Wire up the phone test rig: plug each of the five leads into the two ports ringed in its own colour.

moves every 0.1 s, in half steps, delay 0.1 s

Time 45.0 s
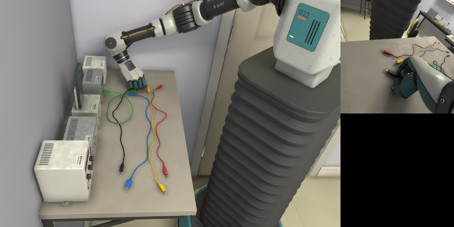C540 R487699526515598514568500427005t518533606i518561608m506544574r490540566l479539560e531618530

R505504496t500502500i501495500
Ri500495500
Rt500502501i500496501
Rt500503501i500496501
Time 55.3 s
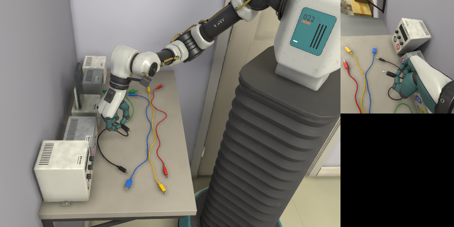C540 R479671431525597508432523430000t517537606i519553608m506544565r490543558l478541552e534634505

R503492486497538505500
R501494489498538504500
R501496494498538504500
R501494494498538504500
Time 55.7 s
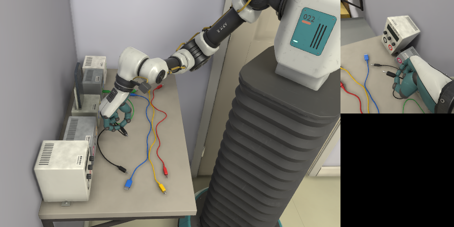C540 R479670428523597500415520452000t517537606i519553608m506544565r490543558l478541552e539639500

R503496499498538504500
R503498499498538504500
R502500501498538504500
R502500501498538504500
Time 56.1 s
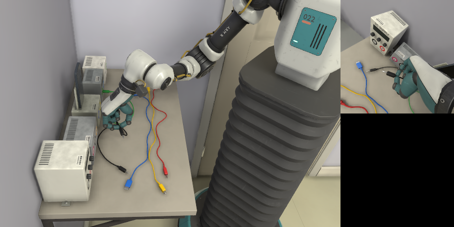C540 R479670428520598492404517477000t517537606i519553608m506544565r490543558l478541552e544643495

R503498504498540504500
R504500505498540504500
R504500505498538504500
R504500505498538504500
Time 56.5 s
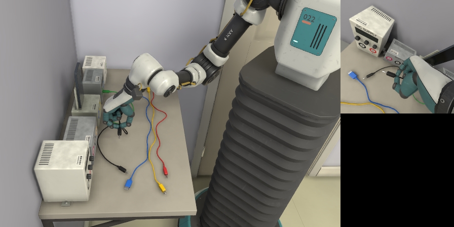C540 R479671429514598486401515505000t517537606i519553608m506544565r490543558l478541552e550647489

R504500505498538504500
R504502505498538504500
R504504505498538504500
R506506506498540504500
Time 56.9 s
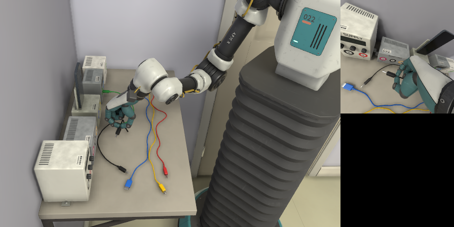C540 R479671430507598481406513531000t517537606i519553608m506544565r490543558l478541552e554649484

R506508506498540504500
R506508506498538504500
R506508506498538504500
R507510504500538504500
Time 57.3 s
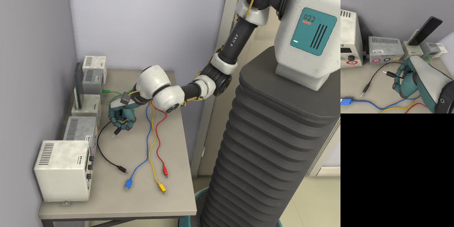C540 R480674431497598478420511559000t517537606i519553608m506544565r490543558l478541552e559650477

R507512504500538504500
R506514501500538504500
R506514501499540506500
R504514500499540506500
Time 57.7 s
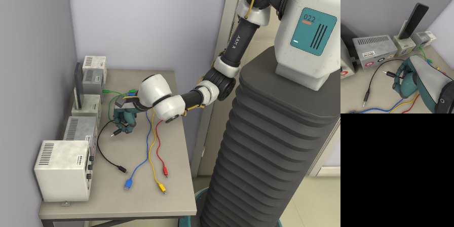C540 R480677432489597480437509577000t517537606i519553608m506544565r490543558l478541552e561651473

R505516498501538507500
R505516498501538507500
R506516497501538507500
R505516496501538510500
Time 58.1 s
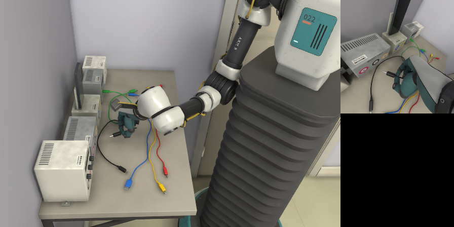C540 R481680432479596484461507592000t517537606i519553608m506544565r490543558l478541552e562650466

R506518494503538511500
R506518494503536511500
R501516494503532511500
R497516494503530511500
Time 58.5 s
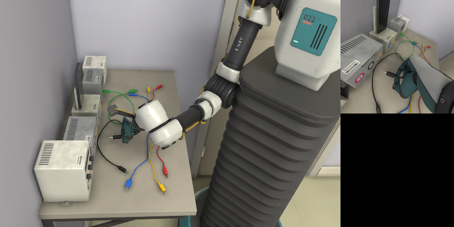C540 R481685431467594494489502599000t517537606i519553608m506544565r490543558l478541552e561649458

R483516493502520505500
R475514496501512498500
R480508499
hold
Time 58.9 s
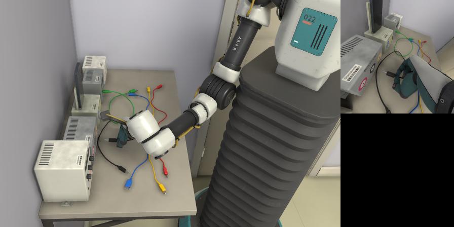C540 R476689430466594499500501600000t517537606i519553608m506544565r490543558l478541552e556646454

hold
hold
R491496500500500496500
R476496498500500491500
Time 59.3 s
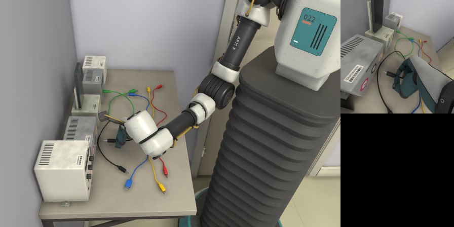C540 R476689430466594499500501600000t517537606i519553608m506544565r490543558l478541552e556646454

R470494497501500489500
R476494498500500491500
R485494499
R493496501
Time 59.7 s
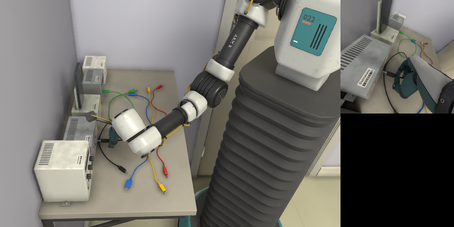C540 R470688430473596499500501600000t517537606i519553608m506544565r490543558l478541552e548642452

R496496500500500500500
R496496500
hold
hold
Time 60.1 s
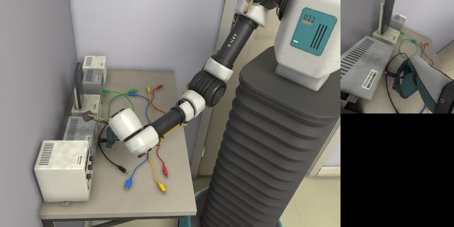C540 R469688430473596499500501600000t517537606i519553608m506544565r490543558l478541552e547642451

hold
R496496500t501505498i501494497
R491496500t501506497m500501499r499500499
R488494498l500501499
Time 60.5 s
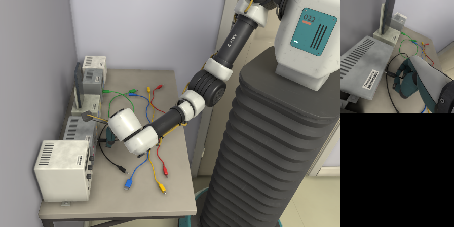C540 R469688430473596499500501600000t517537606i519553608m506544565r490543558l478541552e547642451

R488494498t501507497i501493496m500501498r500500498
R486494497t502509496i502492495
R483492498t502510495i502490494
R481492497t502511494i502489493
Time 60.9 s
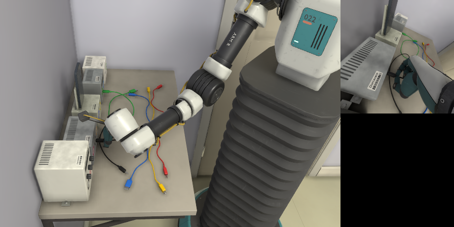C540 R467688430473596499500501600000t517538606i520553608m506545563r490543556l478542551e545640450

R480492496t502512493i501488492
Ri502487492
Rt503512493
R489494499
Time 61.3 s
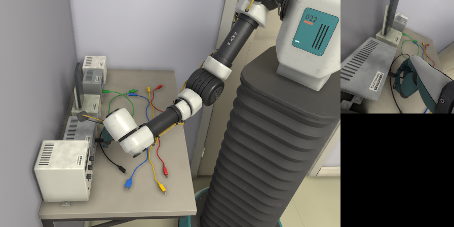C540 R466688430474597499500501600000t516538606i519553608m506545563r490543556l478542551e544639450

R497496501
hold
R498498499
hold
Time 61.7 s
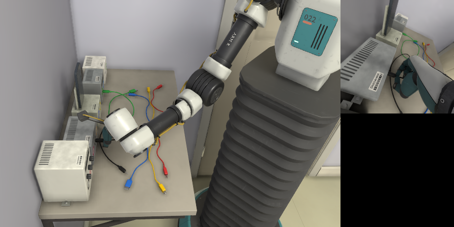C540 R466688430473596499500501600000t516538606i519552608m506545563r490543556l478542551e545640450

hold
R500496500t502511493i502489493m500500501r500500501l500500501
R504494500t502506496i501496496m500500502r500499502
R512476504t501496500i499508499m500499506r500498505l501498505
R519458510501498503500t501492502i498512500m500498509r500498508l501497507
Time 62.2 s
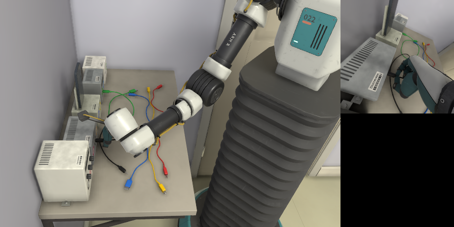C540 R467688430473596499500501600000t517537606i519553608m506545564r490542557l478542552e545640451

R523452542500490509500t500491502i498512501m500499505r500499507l501498506
R522462578499484511500t500494501i499506501m500500502l500499504
R514474601498484512500t500499499m500500502r500500502
R506484603499490511500m500500504
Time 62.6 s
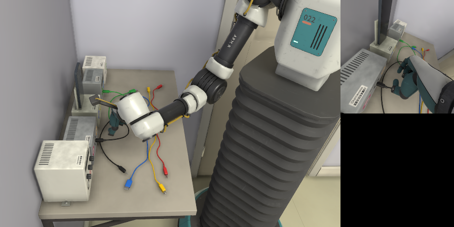C540 R470680441468595496492501600010t517529608i517565608m506544570r490540565l479539559e550646461

R502490601500494509500
R503492599499496506500
R505490600499496502500i500499500
R508488600
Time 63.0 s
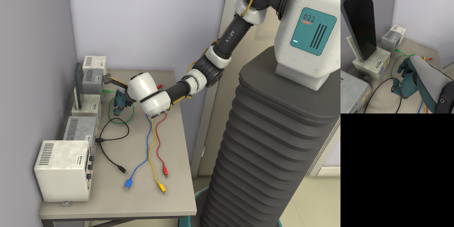C540 R471678465463593493487502599009t517530607i517565608m506543574r490540566l478539559e552647494

R517488600500498496500
R526492596501498489500
R536498590504502484500
R543506585506506480500
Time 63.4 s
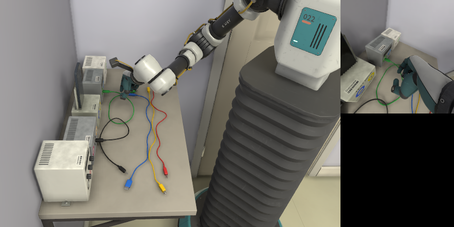C540 R474677483467594493485503599008t517530607i518564608m506543574r490540566l478539559e548636518

R551518578506512480500
R554528572505518482500
R549538565503524486500
R539542555502524492500
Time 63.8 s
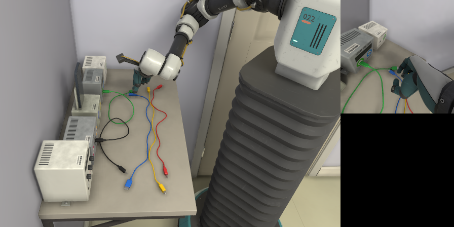C540 R485682500478598499495500600008t517530607i518564608m506543574r490540566l478539559e540614537

R524542536500516496500
R511538517499508497500
R503522504500504500500
hold
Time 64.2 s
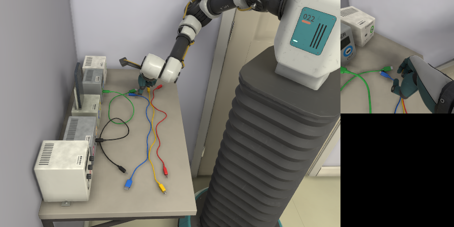C540 R490691507481598500506501600008t517530607i518564608m506543574r490540566l478539559e544613539

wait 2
R501498498
hold
R496502498501500498500
R489510499501500494500
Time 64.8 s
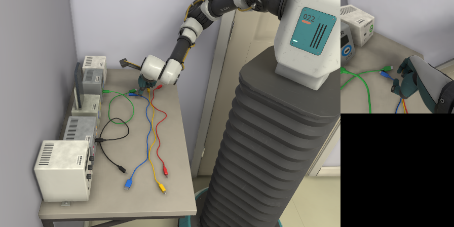C540 R490691507481598501506500600008t517530607i518564608m506543574r490540566l478539559e545616538

R485518499502500492500
R485520499502500492500
R488520498501500494500
R492520498500500496500
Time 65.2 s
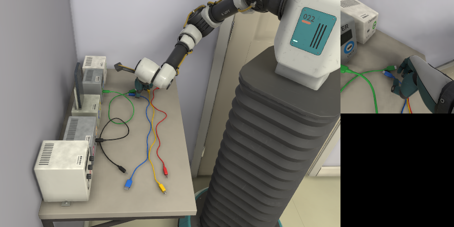C540 R487696508487599502506499600008t517530607i518564608m506543574r490540566l478539559e547623533

R496516498501500498500
R499510497
R499506497
hold
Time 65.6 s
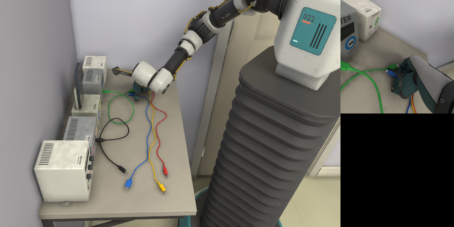C540 R486699507488599502506498600008t517531606i518564608m506543574r490540566l478539559e548626531

hold
Rt500504501i500495500
R501502498
Ri501495500
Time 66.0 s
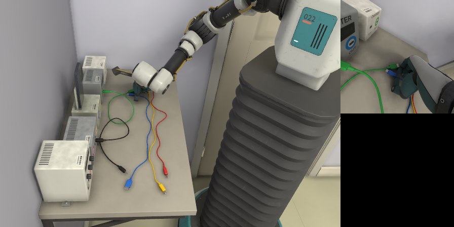C540 R486699507488599502506499600006t517532606i518562608m506543574r490540566l478539559e548627530

Ri501495500
Rt500502500i500495500
Ri500495500
Rt500502500i500495500
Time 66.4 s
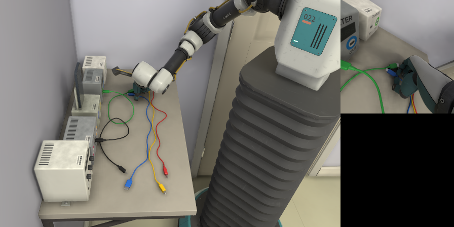C540 R486699507488599502506499600000t517535606i519556608m506543574r490540566l478539559e548627530

Rt500503500
Rt500503501i500501501
Rt501500500i500499500
Rt501503498i501496498m500500498r500500498l501501499
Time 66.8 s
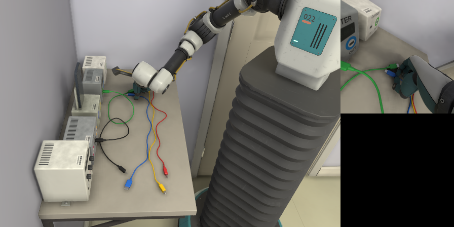C540 R486699507488599502506499600000t517537606i519554608m506543574r490540566l478539559e548627530

Rm500500497r500500497l501501498
Rm500500497l501500497
Rm500500497r500500497l500500498
hold
Rm500500497r500501498l500501498
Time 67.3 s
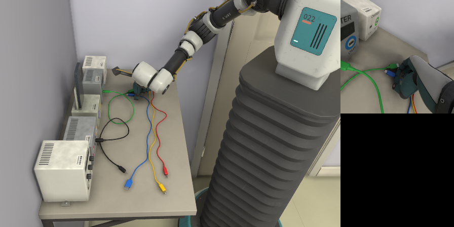C540 R486699508488599502506498600000t518537605i519552607m507544569r490540561l479540556e549627530

hold
hold
R501496498
R501494498
R501492498
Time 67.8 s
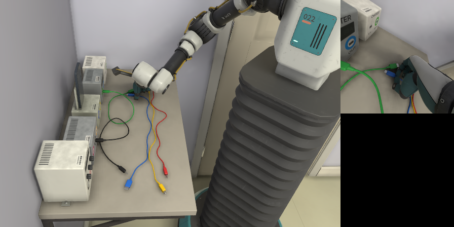C540 R486699508488599502506499600000t518537605i519552607m507544568r490541561l479540555e548626531

R501490498
R502488496t500503499m500500499r499501498l500500499
R502488496m500501498
R499482497l500501498
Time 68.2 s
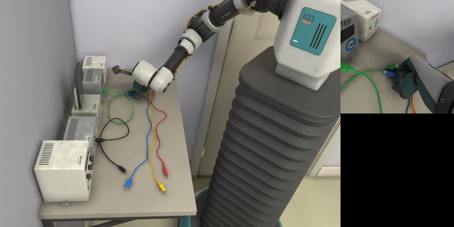C540 R486697507488599502506499600000t517536606i519552607m507544568r490541560l479540554e548625532

R499476497
R501468498
R501468498
R501478498
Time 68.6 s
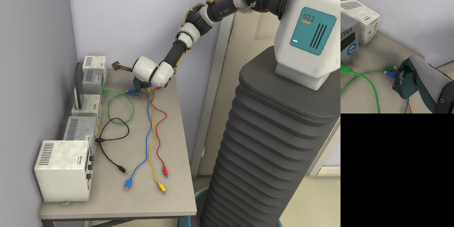C540 R486693508488599502506499600000t517536606i519552607m507545566r490542559l478541553e544620534

R501490498
R501496498
hold
hold
hold
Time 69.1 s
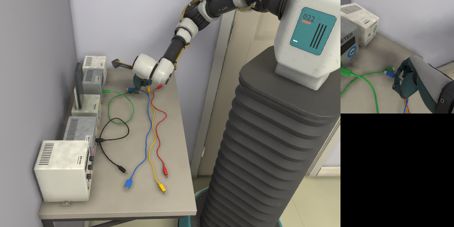C540 R486691508488599502506499600000t517536606i519552607m507545566r490542559l478541553e542616536

R499498497
R497498496
hold
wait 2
R500474496501500503500
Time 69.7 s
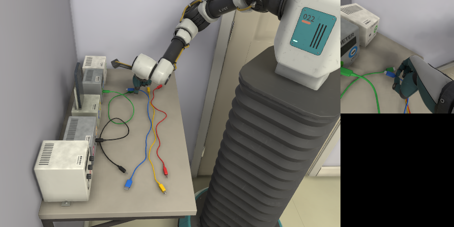C540 R486691507488599502506499600000t517536606i519552607m507545566r490542559l478541553e542617536

R499452490500500509500
R498450478500498521500m500500499r500500499
R497464467502498530500
R499472461502500538500
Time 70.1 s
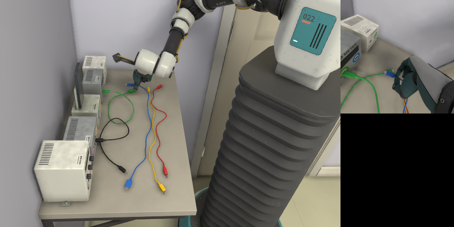C540 R485684506480598502506499600000t517536606i519552607m507545566r490542559l478541553e536607539

R496476457501500539500
R491480441500498538500t501504498i501496498m500500499r500501499
R488486421501498537500t501505498i501495498l500500499
R485492401499498527500t501506497i501495497m500500498
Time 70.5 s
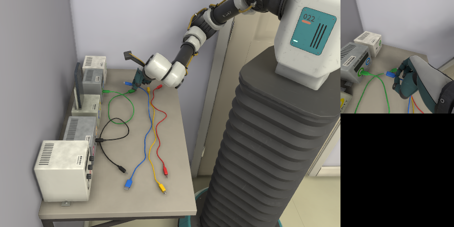C540 R483679497455589502505500600000t517536606i520552607m507545565r490542558l478541553e551627532

R484502391t501507497i500494497r500500499
R484516391498498495500
R483532400497498480500t501506498i500495498
R481540422496498473500t501504499i501497499
